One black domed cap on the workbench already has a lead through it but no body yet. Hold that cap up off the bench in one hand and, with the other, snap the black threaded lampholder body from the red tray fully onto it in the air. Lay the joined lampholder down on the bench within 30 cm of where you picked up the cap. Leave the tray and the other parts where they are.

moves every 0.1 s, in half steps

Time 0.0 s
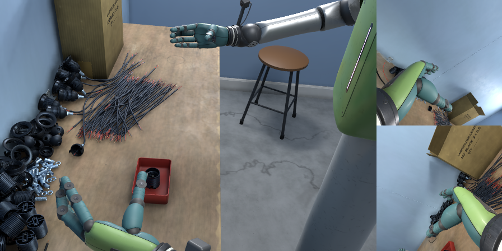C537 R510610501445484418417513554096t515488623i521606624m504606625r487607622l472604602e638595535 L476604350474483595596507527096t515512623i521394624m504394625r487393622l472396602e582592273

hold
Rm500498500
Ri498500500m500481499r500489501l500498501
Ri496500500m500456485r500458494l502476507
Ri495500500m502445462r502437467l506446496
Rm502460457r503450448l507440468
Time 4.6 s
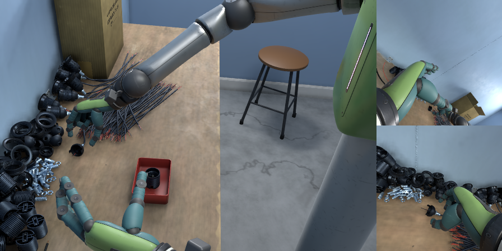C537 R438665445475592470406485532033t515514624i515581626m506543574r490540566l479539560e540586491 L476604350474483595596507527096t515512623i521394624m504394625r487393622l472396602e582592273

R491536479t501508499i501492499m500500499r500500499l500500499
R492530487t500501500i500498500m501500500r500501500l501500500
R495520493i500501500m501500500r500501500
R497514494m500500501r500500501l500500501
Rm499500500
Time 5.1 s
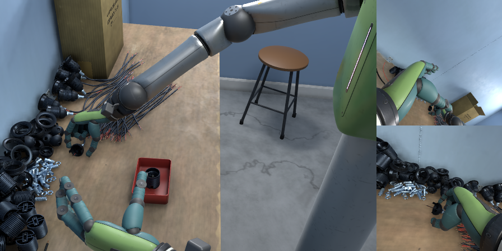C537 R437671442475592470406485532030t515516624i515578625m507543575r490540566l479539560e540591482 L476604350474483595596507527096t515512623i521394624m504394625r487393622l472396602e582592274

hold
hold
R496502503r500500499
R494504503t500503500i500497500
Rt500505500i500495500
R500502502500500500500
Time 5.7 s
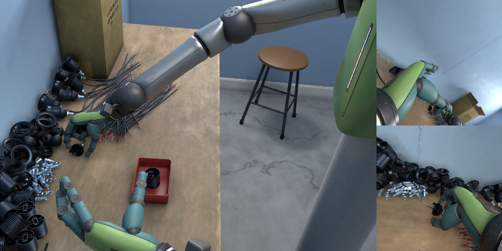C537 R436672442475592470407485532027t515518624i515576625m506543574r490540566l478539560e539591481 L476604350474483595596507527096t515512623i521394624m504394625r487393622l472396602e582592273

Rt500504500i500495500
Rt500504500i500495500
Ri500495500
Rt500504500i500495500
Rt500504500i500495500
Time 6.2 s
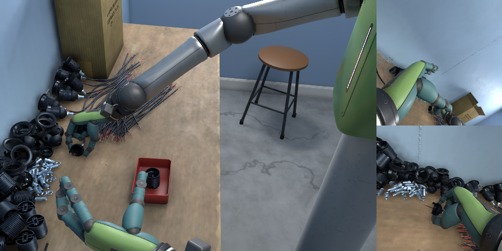C537 R436672442475592470407485532019t516523624i515570626m506543574r490540566l478539560e540591481 L476604350474483595596507527096t515512623i521394624m504394625r487393622l472396602e582592273

Rt500503499i500497499
Rt500510498i501490497m500500498r500500498l501500498
Rt501517496i502483495m500500497r500500497l501500497
Ri502484496m500500497r500500497
R500498498t501509498i501491498m500500497r500500497l501500497
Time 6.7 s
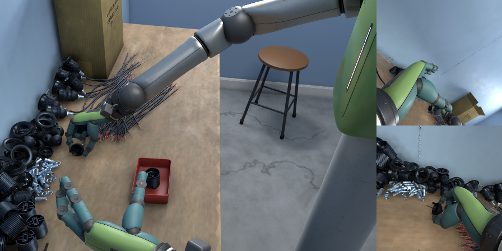C537 R436672442475592470407485532016t515524624i515567625m506543571r490540563l479539557e540591481 L476604350474483595596507527096t515512623i521394624m504394625r487393622l472396602e582592273

R498496490t501507499i501494499m500500497r500500497
R497492478m500500497r500500497l500500498
R494486464m500500497r500500497l500500498
R493484457t500508498m500500497l500500498e490488473
R495484458t500509498i500491498m500500497r500501497l500501498
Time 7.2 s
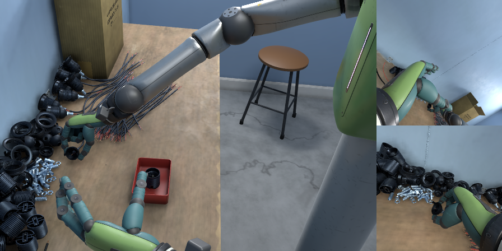C537 R435669434475592470407485532015t515525624i516567625m506544566r491540559l479539554e538590477 L476604350474483595596507527096t515512623i521394624m504394625r487393622l472396602e582592273

R497488468
R499494482i501491498m500501498l500501498
Rr499501499
hold
hold
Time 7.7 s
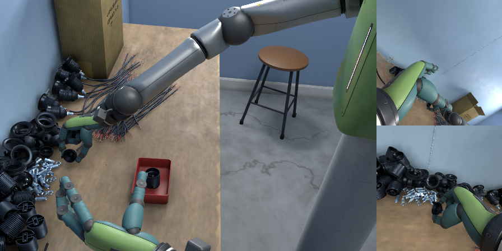C537 R435667431475592470407485532016t515525624i515567625m506544564r490541557l479540551e537589474 L476604350474483595596507527096t515512623i521394624m504394625r487393622l472396602e582592273

Rm500501499r500502499l500501499
R500500500
hold
hold
hold
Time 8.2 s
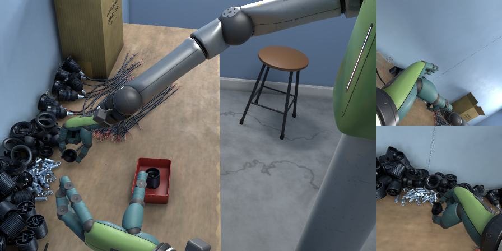C537 R435668431475592470407485532016t515525624i515567625m506545563r490543556l478541550e537589474 L476604350474483595596507527096t515512623i521394624m504394625r487393622l472396602e582592273

hold
hold
hold
hold
hold
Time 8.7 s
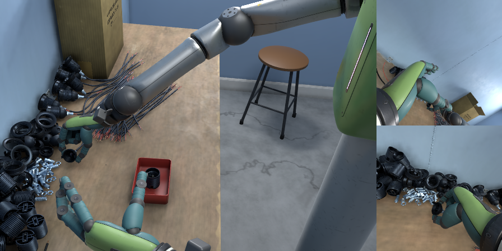C537 R435667431475592470407485532016t515525624i515567625m506545563r490543556l478541550e537589474 L476604350474483595596507527096t515512623i521394624m504394625r487393622l472396602e582592273

hold
R502506502501498496500e502506498
R507512505504496489500e503508493
R509518507506494487500
R507518507506494487500
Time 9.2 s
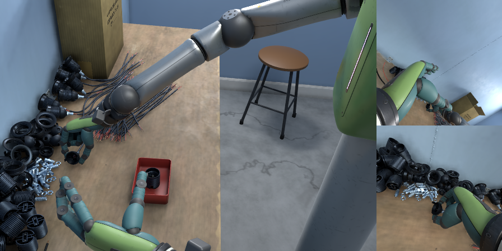C537 R436670432483594472405491529016t515525624i515567625m506545563r490543556l478541550e537591473 L476604350474483595596507527096t515512623i521394624m504394625r487393622l472396602e582592273

R505514505
R504510501t501506499i501494499
R502506502t500502500i500498500e504510497
R500502500t500499500i500501500e504508497
R500502500500500498500t500499500i500501500
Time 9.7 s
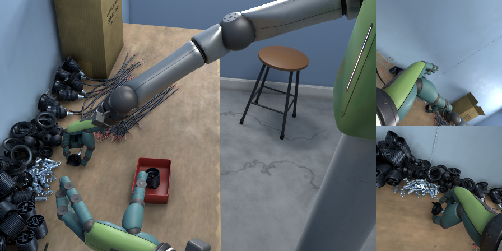C537 R437672432485595473404493528018t515525624i515569625m506545563r490543556l478541550e538592472 L476604350474483595596507527096t515512623i521394624m504394625r487393622l472396602e582592273

Rt500498500i500502500
Rt500497500i500502500
Rt500493500i500506500m500499502r500499501l500499501
Rt500489500i500507500m500499505r500499502l500499503
Rt499489500i500506500m500500506r500498506l501498506
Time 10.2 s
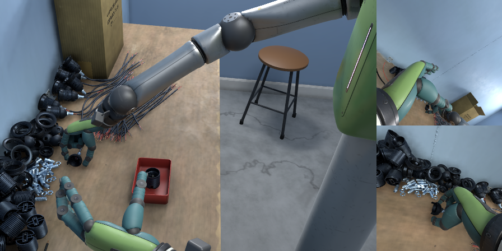C537 R437672432486595473404494528027t516518624i515576625m506544566r490542557l478540552e538592471 L476604350474483595596507527096t515512623i521394624m504394625r487393622l472396602e582592273

Rt499491500m500500506r500499504
Rt499494500m500500505r500497504
Rm500499505r500498503l500500502
R500500500r500499503
R502498498494498501500l500500502
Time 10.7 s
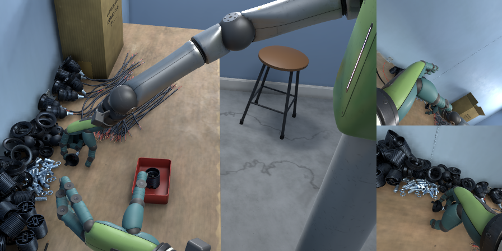C537 R437672432486595472404494528034t515512624i515578625m506544574r490539564l478539558e538592471 L476604350474483595596507527096t515512623i521394624m504394625r487393622l472396602e582592273

R499492496488496502500t499499501r500500502
Rt500503501r500501502l500500502
Rt500505500
hold
hold
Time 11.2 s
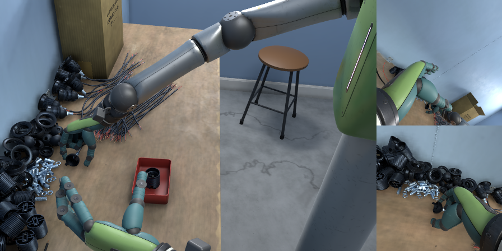C537 R437671432486594468404494527030t515515624i515578625m506544574r490540566l478539560e538592473 L476604350474483595596507527096t515512623i521394624m504394625r487393622l472396602e582592273

R494498501e503508493
R490498502t500502500i500497500l501500500e504510485
Rt500504500i500495500
R496500501t500504500i500495500
Rt500504500i500495500
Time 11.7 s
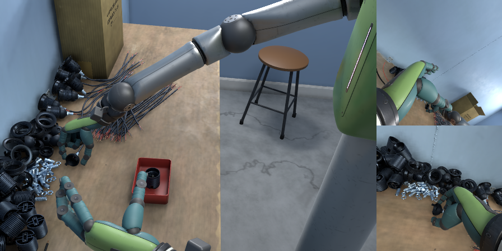C537 R435671432486594468404495527024t515519624i515573626m506544574r490540566l479539560e539593471 L476604350475483595596507527096t515512623i521394624m504394625r487393622l472396602e582592273

Rt500504500i500495500
Rt500504500i500495500
Rt500504500i500495500
Rt500502499i500497499
Rt500507499i500492498m500500498r500500498l500500498
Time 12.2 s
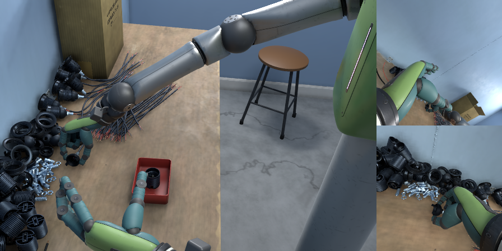C537 R435671432486594468404494527020t515522624i515569625m506544574r490540566l479539560e539593471 L476604350474483595596507527096t515512623i521394624m504394625r487393622l472396602e582592273

Rt501511498i501488497m500500497r500500497
Rt501512498m500500497l501500497
R499498496t501513497i502488497m500500497r500500497
R499494494i502488497m500500497r500500497l501500497
R499490492t501514497i502487497m500500497r500500497
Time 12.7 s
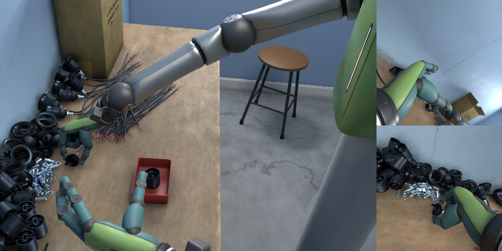C537 R435670431486594468404494527018t515523624i515568625m506544569r491540561l480539556e538593471 L476604350474483595596507527096t515512623i521394624m504394625r487393622l472396602e582592273

R499490492m500500497r500500497l500500498
R501492494i502486496m500500497r500500497l500500498
Rt501514497m500500497l500500498
R500500500t501515497i502485496m500500497r499501498l500501498
hold
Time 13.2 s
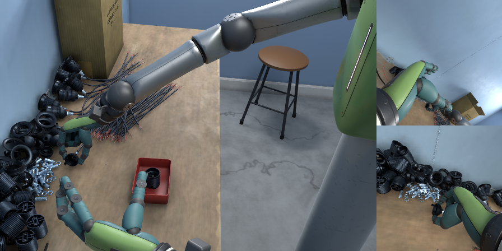C537 R435669430486594468404494527018t515523624i516567625m506544565r491540558l479540553e538592471 L476604350475483595596507527096t515512623i521394624m504394625r487393622l472396602e582592273

Rt501516496m500501498l500501499
Ri502485496r500501499l500501499
Rt502517496i502484496
Rr500502499l500501499
Ri502483495
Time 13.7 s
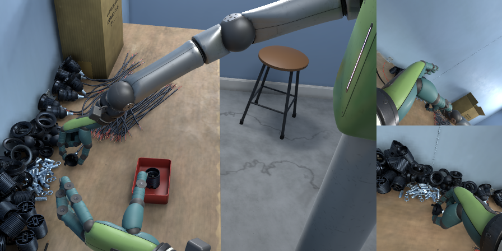C537 R435669430486594468404494527018t515524624i516568625m506545563r490542556l478542551e538592471 L476604350474483595596507527096t515512623i521394624m504394625r487393622l472396602e582592273

hold
Li501500500r500505501
Lm501500500r500528499l501515506
Li502500500m502500500r501560478l505546502
Lr502558452l507563477
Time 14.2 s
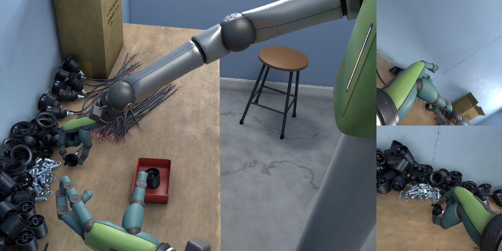C537 R435669430486594468404494527018t515523624i516567625m506545563r490543556l478542551e538592471 L476604350475483595596507527096t515512623i523395624m505394625r486443610l474430608e582592273

Lr505532448l506545454
Ll503516460
Ll501501482
Ll500499494
Ll501500496
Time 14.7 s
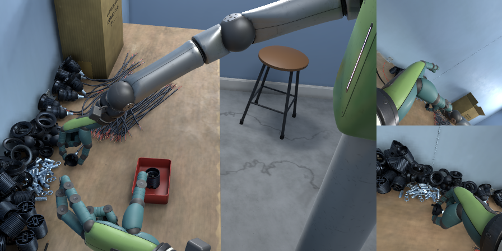C537 R435669430486594468404494527018t515523624i516567625m506545563r490543556l478542551e538592471 L476604350474483595596507527096t515512623i523394624m506394625r490460567l478461562e582592273

Rt502518496i502483495
hold
hold
Rt502519495i503482495
hold
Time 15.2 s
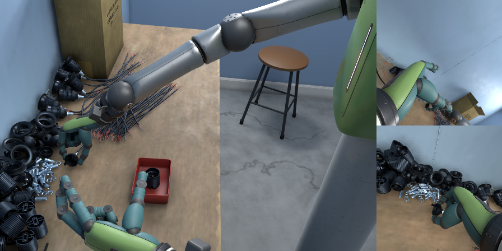C537 R435669430486594468404494527018t515524624i515567625m506545563r490543556l478542551e538592471 L476604350474483595596507527096t515512623i523394624m506394625r490460566l479461560e582592273

Rt501520494i503481494
hold
hold
hold
hold
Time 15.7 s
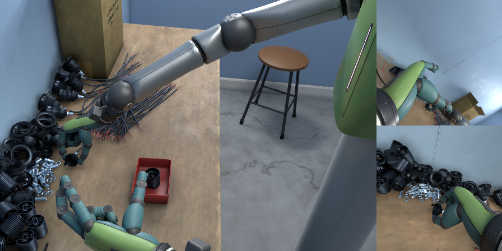C537 R435669430486594468404494527017t515524624i516568625m506545563r490543556l478542551e538592471 L476604350474483595596507527096t515512623i523394624m506394625r490460566l479461560e582592273

hold
hold
hold
hold
R501492504t502523493i503477492 L502510514492502501500t500495501i500508501m500505500
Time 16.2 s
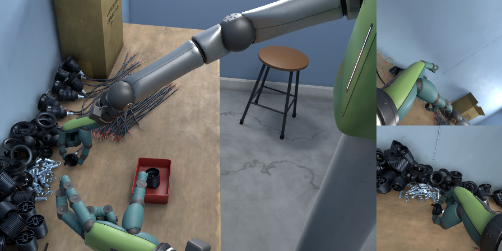C537 R435669430486594468404495527017t515524624i515568625m506545563r490543556l478542551e538592471 L476605350475483595596508527096t515512623i523395624m506394625r490460566l479461560e582592273

R501484508t503527492i504473490 L505518530485506505500t500490501i500514501m500511500
R500480512498500498500t503527491 L507522543477508506500t500489501i501514500m500512500
R502480512497498496500 L508526549471510507500t500487500i501511500m500512500
R504482514495496497500 L511526553467512507500t500489500i500505500m500511500
R505484515495498497500 L511524553465512508500t500495500i500504500m500505500
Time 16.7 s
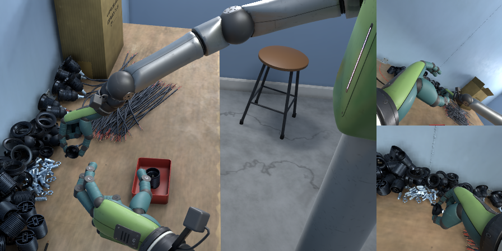C537 R436664433488593465403497525017t515525624i516567625m506545563r490543556l478542551e538590478 L479612363484507598597519515066t515494624i524413625m506412625r490460566l479461560e577592274

R506484515495498495500 L508522551465512508500t500498500i500501500m501500500
R506486513495496495500 L508520549465512508500t500493500i500504500m500502500r500500499l500500499
R506488513493496495500 L508518549465512508500t500498500i500501500m500502500l500499500
R508490515493496495500 L508516549465512508500t500495500i500503500m500504500
R508492515495498495500 L508516549465512508500t500502500i500499500m500501500l500500501
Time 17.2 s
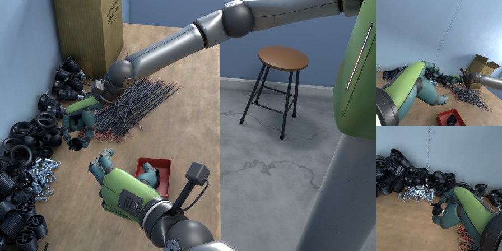C537 R438660437494592460403503523017t515525624i516567625m506545563r490543556l478542551e539589484 L482619376493538592596528496058t515489624i524417625m506415625r490460566l479460560e568588274

R508494515495498495500 L510516549465512508500
R508494513495496495500 L510516547465512508500i500498500
R508494515495496495500 L508516547465512508500
R508494515493496495500 L508516547465512508500
R508494515493498495500 L507516545465512508500
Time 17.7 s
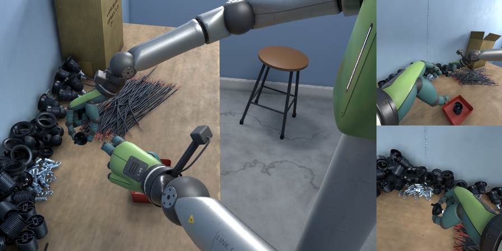C537 R441659440499590455402509519017t515525624i516567625m506545563r490543556l478542551e541588489 L485625389499565576592531475062t515492624i524415625m506415625r490460566l479461560e554583276

R510494515495498495500e503494516 L509516543465512508500
R508496515495496495500e503494516 L509516545465512508500
R508496515493496495500 L509518545465512508500
R511496516493496495500 L509520545465512510500
R511496516495496495500 L509520545465512510500
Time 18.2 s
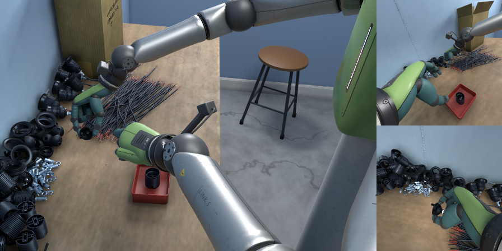C537 R444658445505587451402514516017t515525624i516567625m506545563r490543556l478542551e542588493 L487631399500586550586526455062t515492624i524415625m506415625r490460566l479461560e541584284

R511496516495496493500 L509520545465512508500
R511496516493498493500 L507524543465512508500
R511496518493498495500 L507526541465512508500
R511494518493496495500 L508528539465512508500
R513494518493496493500 L506532538465512508500
